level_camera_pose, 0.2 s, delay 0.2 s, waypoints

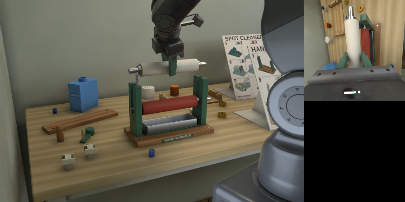R 52 189 899, 6 86 50, 36 45 -82, 39. Base. Camera 1230, 0 32 95, 100 0 0
R513547475506586550536545418039 B500500500

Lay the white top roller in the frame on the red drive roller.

R513555475506586551536545419000
